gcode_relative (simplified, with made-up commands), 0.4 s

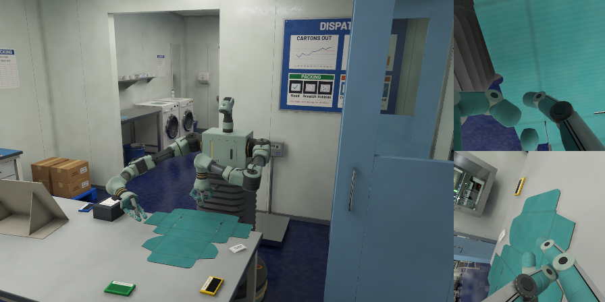R 669 -212 917, 39 85 -35, -15 -32 -94, 29, tips 0 34 130, 12 12 155, -15 8 155. L 366 -28 873, -1 0 -100, 92 39 0, 9, tips 0 0 146, 16 -9 108, -16 -9 108. Base. Camera 1906 612 1619, -92 -30 -26, -32 95 1

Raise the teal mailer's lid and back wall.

T1 G91 G1 X4.2 Y7.2 Z-42.5 A0.4 B-0.3 C0.0 S29.3
T2 G91 G1 X-1.0 Y-1.4 Z-45.7 A-0.3 B-0.2 C0.0 S9.7
